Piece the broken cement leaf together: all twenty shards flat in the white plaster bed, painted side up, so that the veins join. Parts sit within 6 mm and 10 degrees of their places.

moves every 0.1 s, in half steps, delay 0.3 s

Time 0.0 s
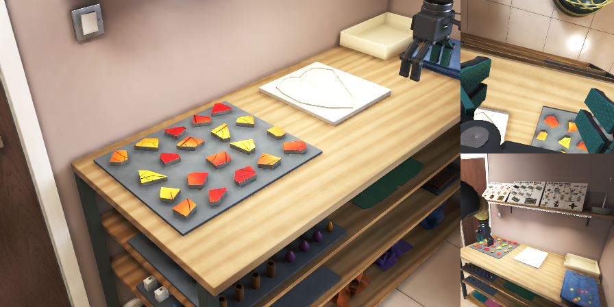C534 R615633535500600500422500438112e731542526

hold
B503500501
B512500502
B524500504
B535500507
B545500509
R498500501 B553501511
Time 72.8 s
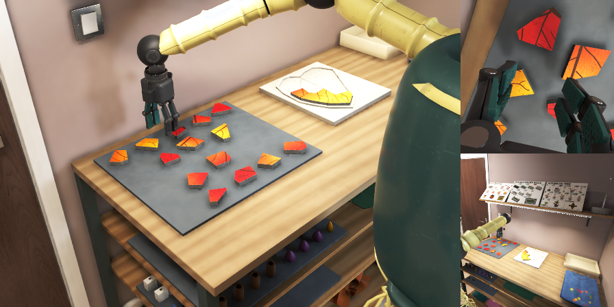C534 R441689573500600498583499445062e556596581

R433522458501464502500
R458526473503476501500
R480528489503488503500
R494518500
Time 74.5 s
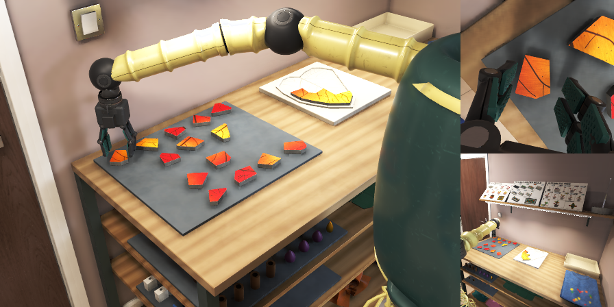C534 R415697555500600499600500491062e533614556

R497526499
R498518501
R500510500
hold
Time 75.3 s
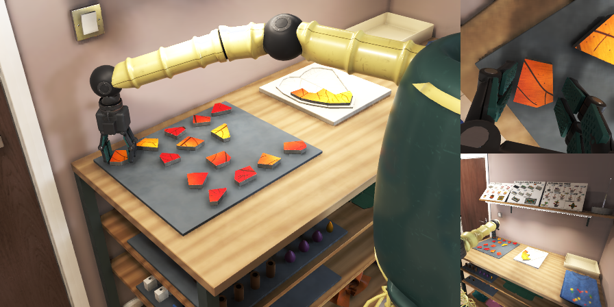C534 R414702556500600499600500491062e532618555

hold
hold
hold
R501484497
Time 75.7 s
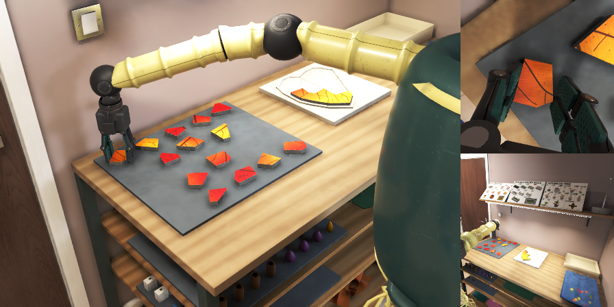C534 R414702556500600498600500491049e532618555

R504466501
R519448513500502500500e521464529
R542444527497506499500e539452553
R570458545497510499500e564442579
R594472559498516501500e579440595
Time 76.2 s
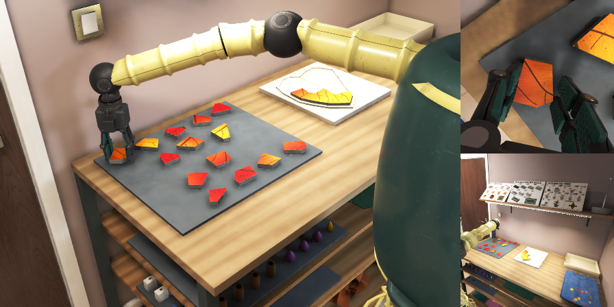C534 R415700555500600499600500491049e533615555

R606484566498520501500e593446597
R610492566497520499500e594454588
R610498566499520498500e593460578
R609498567499520498500e593464570
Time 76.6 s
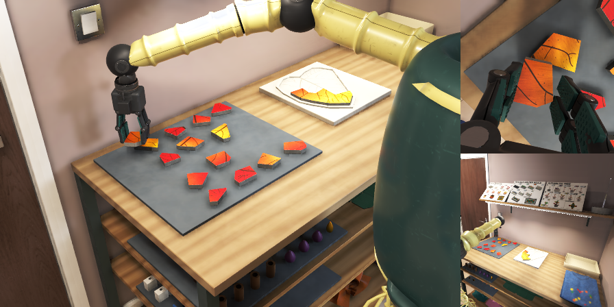C534 R428690564499600499599501483049e546603571

R610498566499520498500e595470565
R611500568499522498500e595472558
R609500567499522498500e596474552
R609500567497520499500e596478548
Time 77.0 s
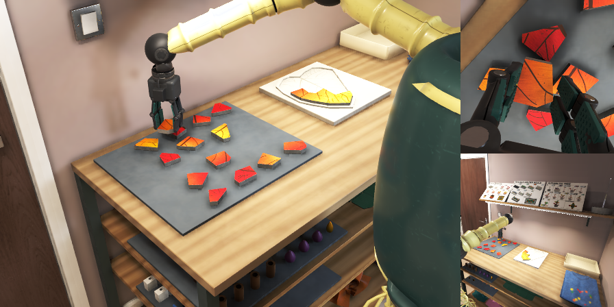C534 R452689579499600499595501468049e566593589

R609498567499520498500e599480543
R611500568499520498500e598484539
R609500567499520498500e600484534
R609500567499522498500e601486530
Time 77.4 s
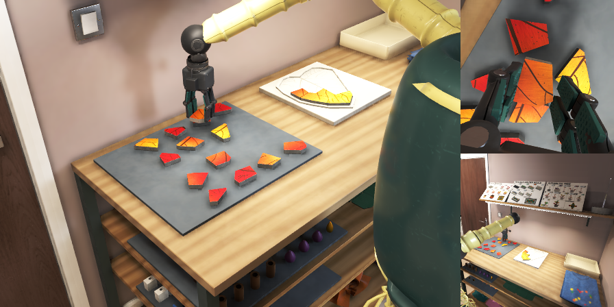C534 R475689593499600499589501454049e588587600

R609498567499522498500e602490525
R609498567499520498500e601492521
R609500567499520498500e602498519
R606500566499520498500e601500515
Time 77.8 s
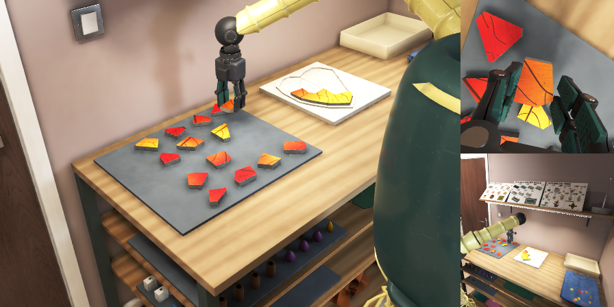C534 R496689606499600499582500443049e610584608

R606500566501522497500e600504511
R609498567501520497500
R609498567500520500500
R606500566500520500500e596510500
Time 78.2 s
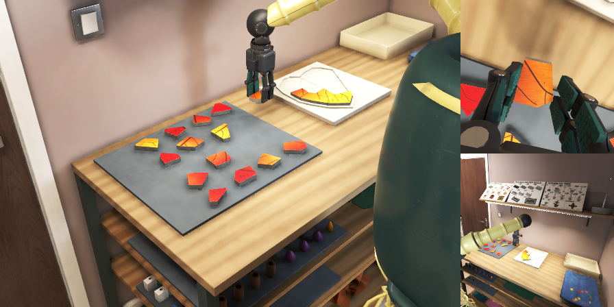C534 R522689623499600499570500429049e633583612

R604502564501520497500e591514497
R601504563501520497500e584518495
R586506555501518497500e570518495
R570512543499516498500
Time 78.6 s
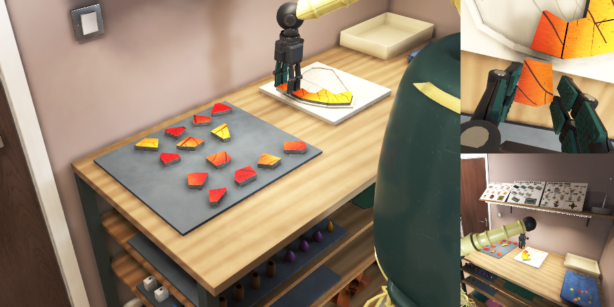C534 R546689637499600499559500419049e655585613

R544518528501510497500
R523520514502504499500
R508512504
hold
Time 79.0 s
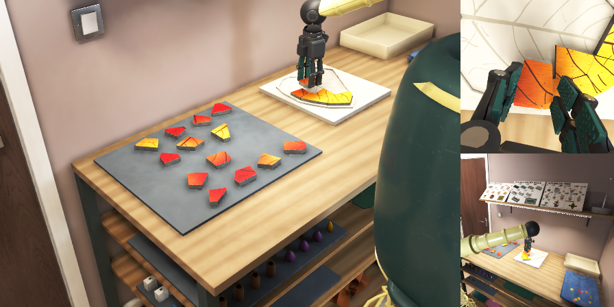C534 R565691649499600499547499412049e670589612

hold
hold
hold
hold
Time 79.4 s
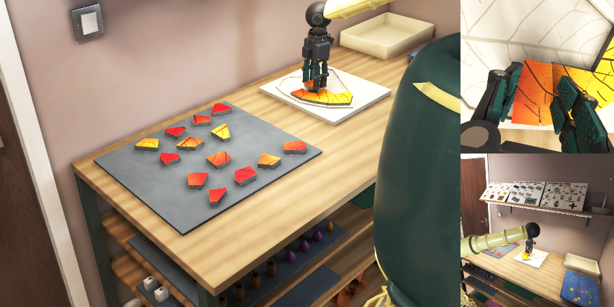C534 R568694652500600500545500411049e672590612

R497498497
hold
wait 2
R499502498
R501508497
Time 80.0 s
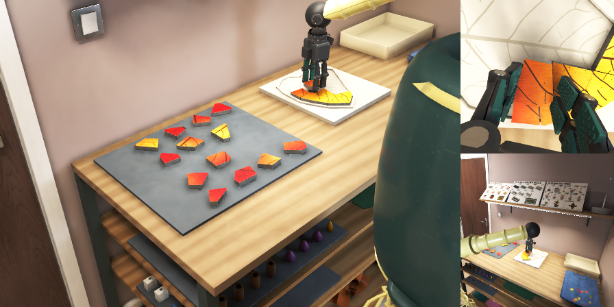C534 R568694651500600500545500411049e672590612

R501510497
R499510498
R499510498497500499500
R499508496495500497500
R497508499490500495500
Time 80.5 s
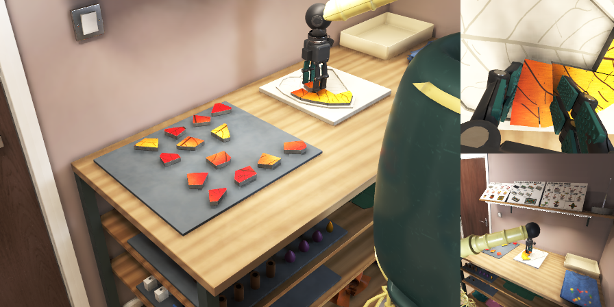C534 R568695651500600500545500411049e672590612

R498508501490500495500
R498506501492500496500
R500504500496500499510
R500502500500500500509
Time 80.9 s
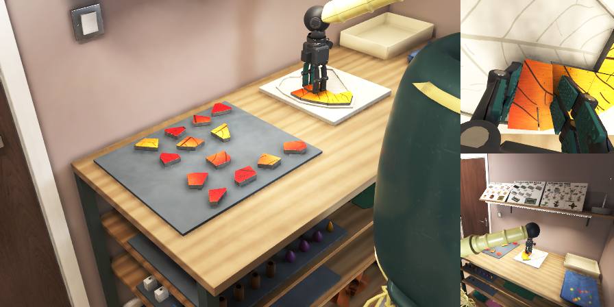C534 R568698651501600497545497411049e669591613

hold
R499498498500500500500
hold
hold
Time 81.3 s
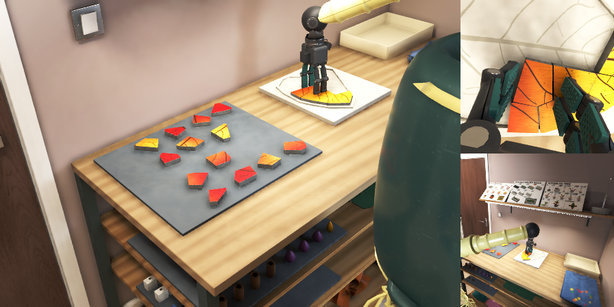C534 R568699651503600492545491411059e667592614

R497482497
R492466494e505492496
R470458478502504499500e491484497
R446462460502510499510e468474497
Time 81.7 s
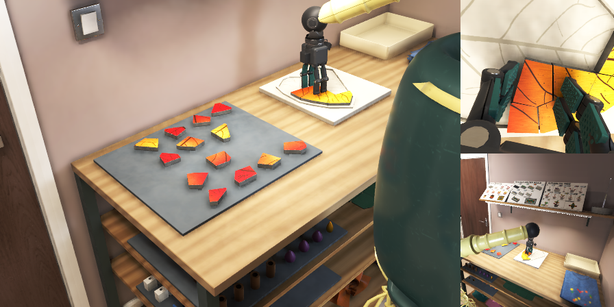C534 R568699651503600491545491411058e667592614

R420472443502514499500e448472499
R405482429501516502500
R399490422501516502500
R397494423503516501500e409476497
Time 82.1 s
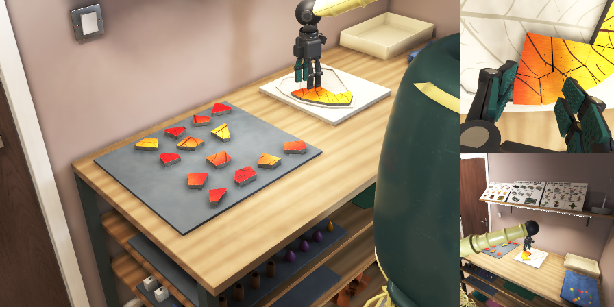C534 R562691647503600492542492410061e664588613

R397498423503516501500e408482495
R397500423503518501500e405482490
R397500423503518501500e404482486
R397500423503516501500e398484481
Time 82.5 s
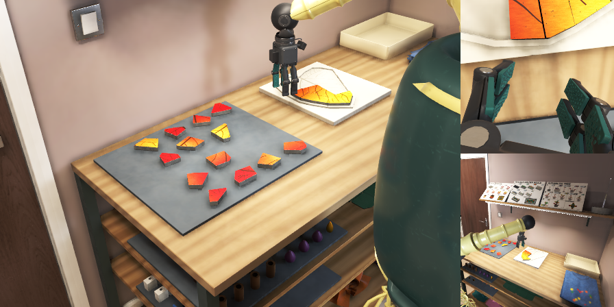C534 R537689629502600494530493405068e647582613

R395498424501516502500e399484477
R397498423501518502500e398488473
R397500425503518501500e398492469
R397500425503516501500e399494464
